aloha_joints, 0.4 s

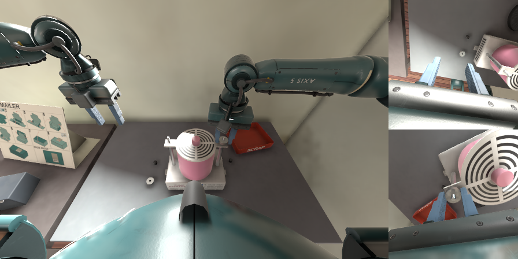R joints 102 34 -95 116 -81 88 -89, 379 -95 236, 0 -1 -100, 17 99 -1, 30. L joints 121 58 -109 114 -72 91 53, 404 255 295, 0 0 -100, 0 -100 0, 51. Torso joints 429. Base. Head 0 46. Camera 110 0 558, 70 0 -72, 0 -100 0
[2.114, 1.018, -1.899, 1.982, -1.260, 1.587, 0.918, 0.46, 1.775, 0.596, -1.661, 2.022, -1.409, 1.528, -1.557, 0.27, 0.429, 0.000, 0.000, 0.000, 0.000, 0.801]

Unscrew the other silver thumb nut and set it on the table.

[2.112, 1.017, -1.899, 1.981, -1.260, 1.586, 0.917, 0.46, 1.744, 0.592, -1.616, 2.011, -1.416, 1.567, -2.511, 0.01, 0.429, 0.000, 0.000, 0.000, 0.000, 0.801]
